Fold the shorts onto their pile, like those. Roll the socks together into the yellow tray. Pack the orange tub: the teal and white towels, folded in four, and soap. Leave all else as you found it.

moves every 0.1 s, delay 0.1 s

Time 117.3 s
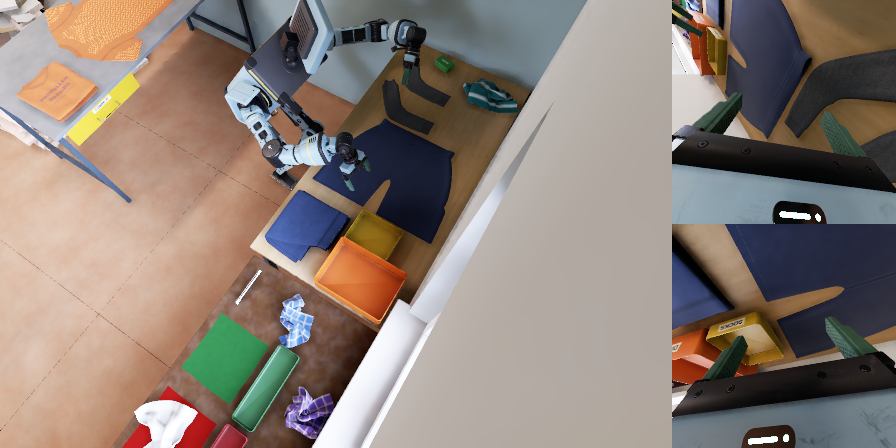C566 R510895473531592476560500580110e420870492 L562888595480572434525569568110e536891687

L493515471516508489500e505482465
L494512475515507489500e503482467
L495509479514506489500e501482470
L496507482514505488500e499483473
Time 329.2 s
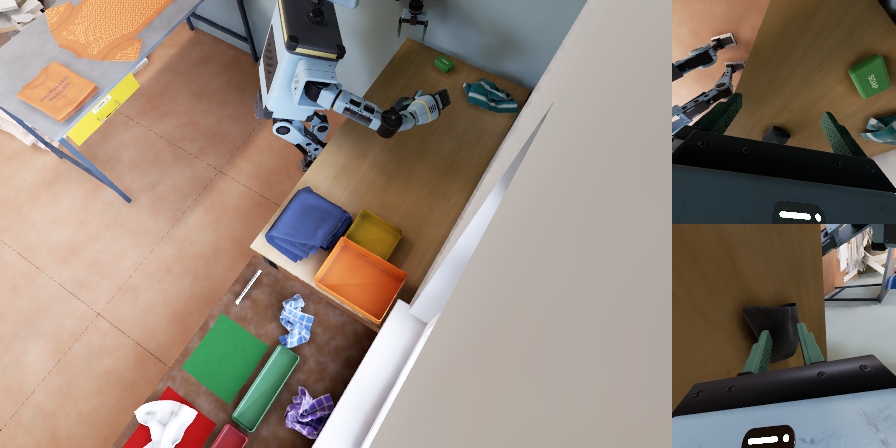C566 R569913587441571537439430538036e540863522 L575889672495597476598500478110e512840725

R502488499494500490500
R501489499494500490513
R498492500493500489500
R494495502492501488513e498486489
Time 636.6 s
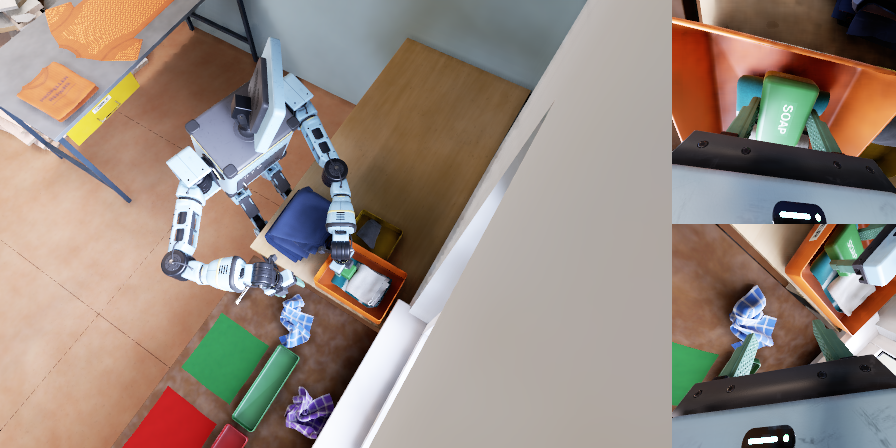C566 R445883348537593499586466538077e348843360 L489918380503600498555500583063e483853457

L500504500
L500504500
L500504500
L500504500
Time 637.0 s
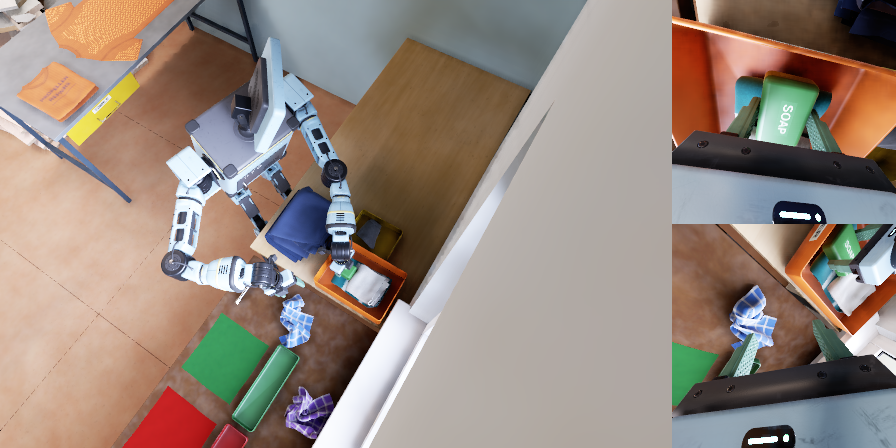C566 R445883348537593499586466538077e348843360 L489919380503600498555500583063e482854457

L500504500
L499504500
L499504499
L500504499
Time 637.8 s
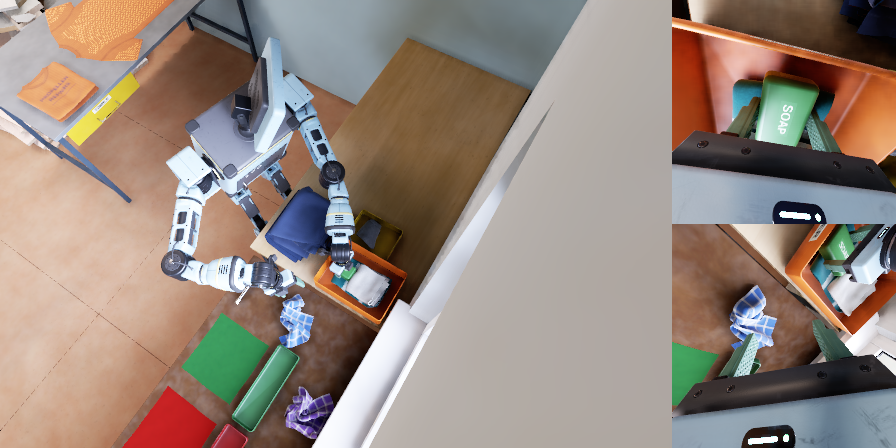C566 R445883348537593499586466538077e348843360 L489923380503600498555500583063e480856456

hold
hold
hold
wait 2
L501500500500500500515
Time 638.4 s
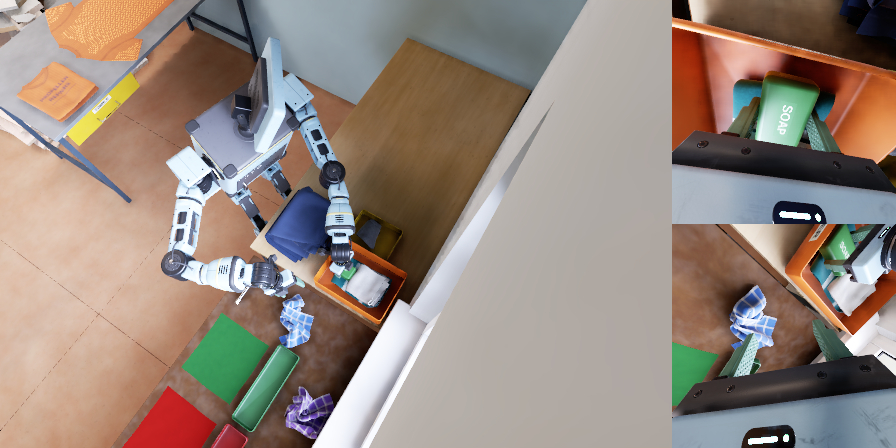C566 R445883348537593499586466538077e348843360 L489923380503600498555500583062e480856457

L501500500500500500506
hold
hold
L500500500500499500511
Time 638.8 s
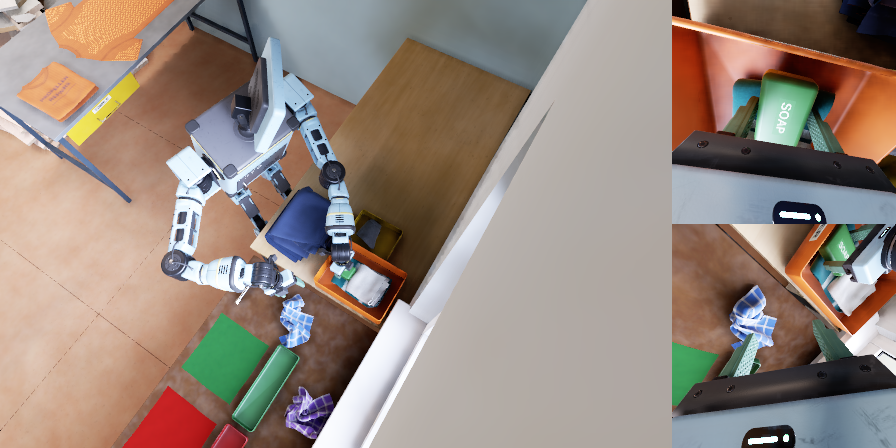C566 R445883348537593499586466538077e348843360 L489923380503600498555500583068e480856457

hold
hold
hold
L500500500500501500509
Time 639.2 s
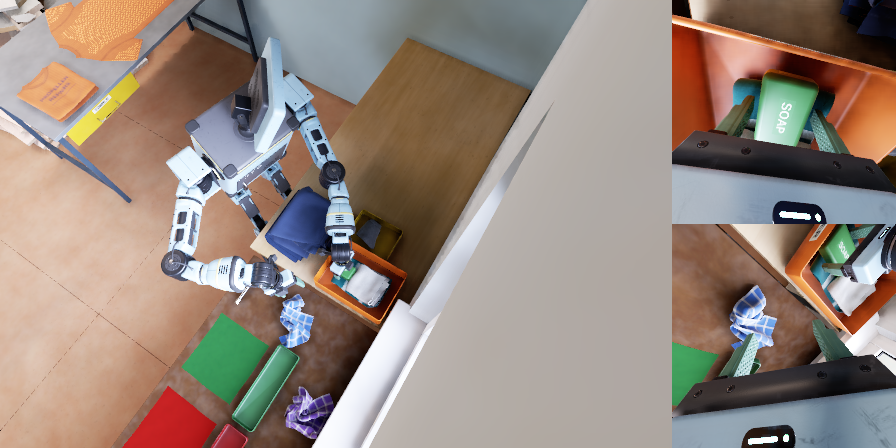C566 R445883348537593499586466538077e348843360 L489923380503600498555500584079e480856456

hold
L500498500
L500493500
L500488500
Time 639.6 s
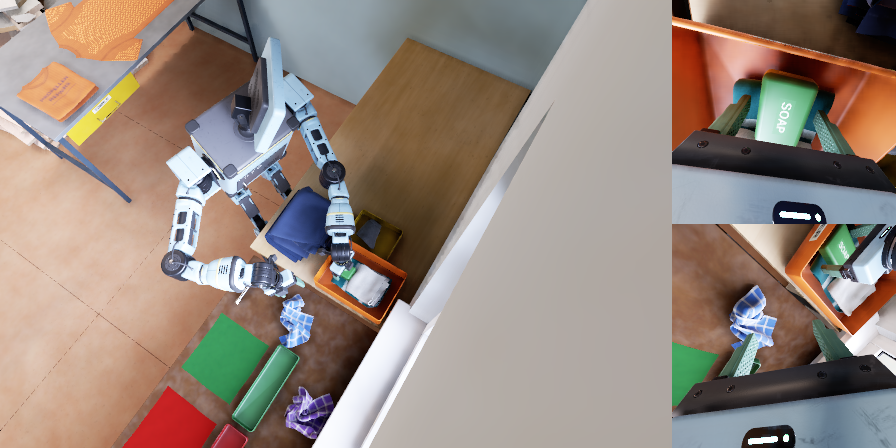C566 R445883348537593499586466538077e348843360 L489922380503600498555500583088e480856457

L500486500
L500483501
L499473501
L499464502
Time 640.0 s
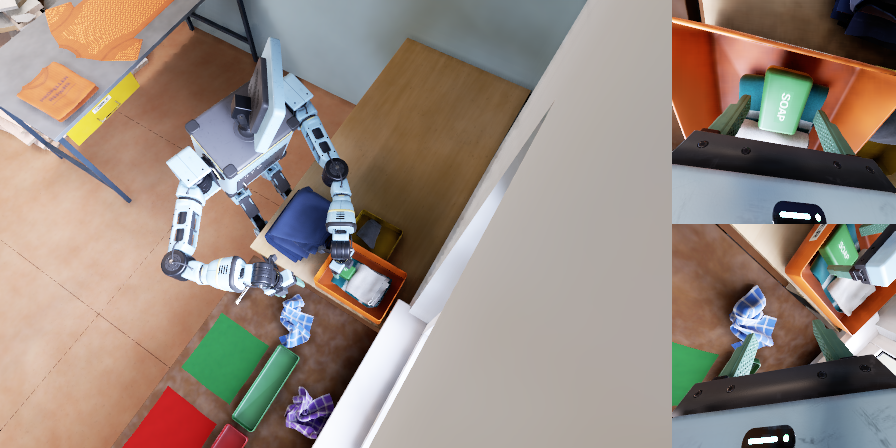C566 R445883348537593499586466538077e348843360 L489915380503600498555500583088e483853457

L498460503
L498463506500500501503
L497471514499501500500e524486515
L496478523499502499500
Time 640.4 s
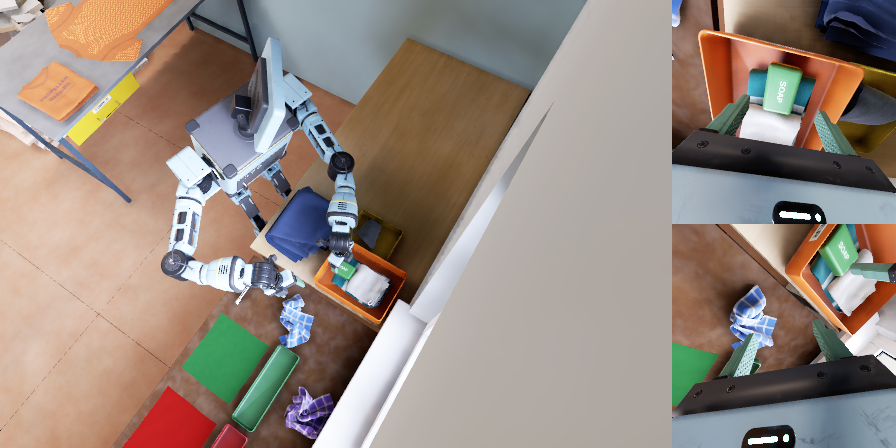C566 R445883348537593499586466538077e348843360 L489898382503600497556501583091e489846460

L495478530498503499500
L493476532498503499504
L493475533498503499500
L493474533498503499500
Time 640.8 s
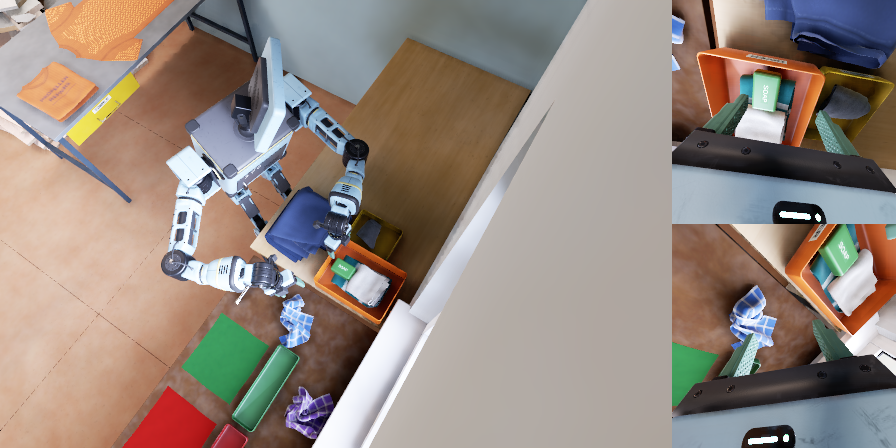C566 R445883348537593499586466538077e348842360 L486888395505600494559502581095e503842471

L493474533498504499500
L493474533498504499504e518488525
L493475534498503499500e517487525
L493475533498503499500e514488523
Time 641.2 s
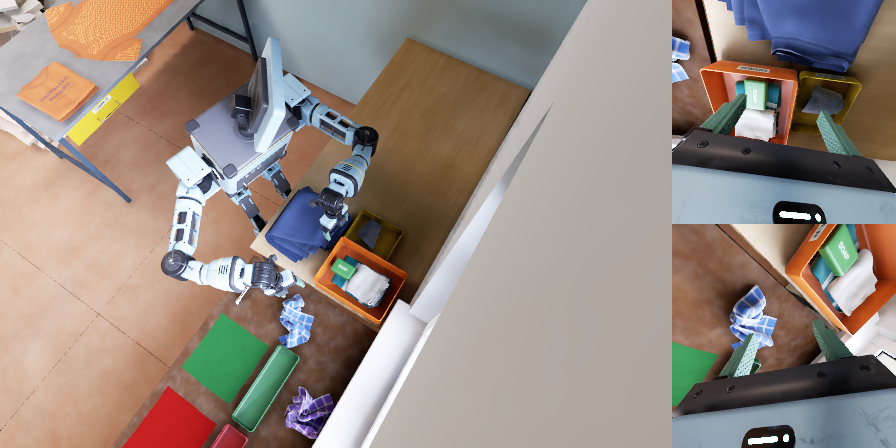C566 R445883348537593499586466538077e348842360 L484876410507599489564504577099e513838483

L495482523498502499500
L498492509499501500500
hold
hold
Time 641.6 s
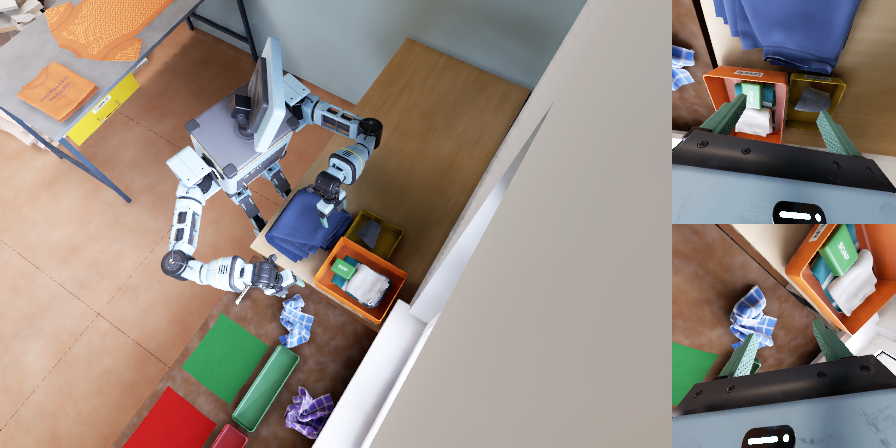C566 R445883348537593499586466538077e348843360 L482870419508599486566505575099e517834490

hold
hold
hold
hold
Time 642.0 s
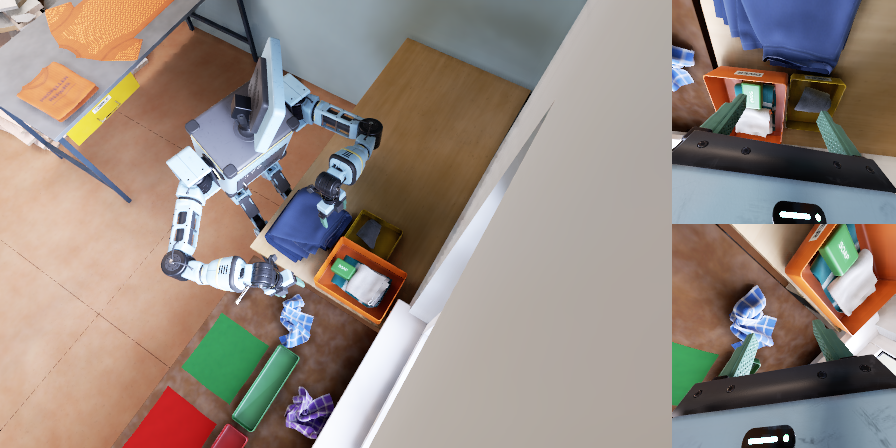C566 R445883348537593499586466538077e348843360 L482870418508599486566505575099e517835490

hold
hold
hold
hold
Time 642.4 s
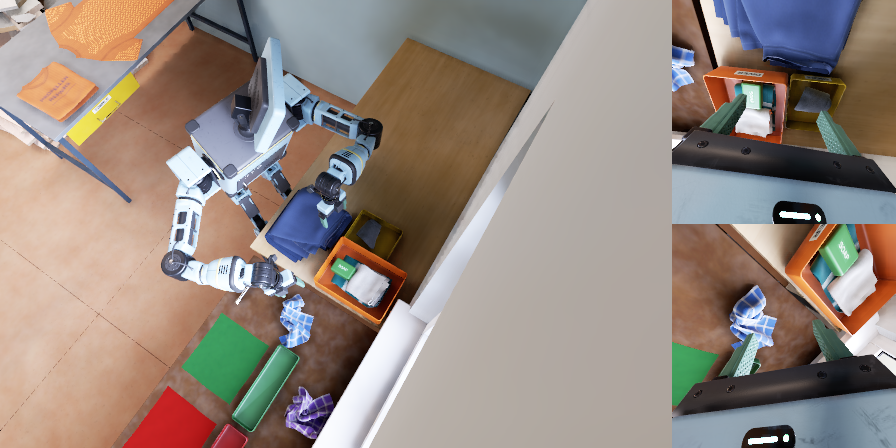C566 R445883348537593499586466538077e348843360 L482870418508599487566505575099e517835490

done
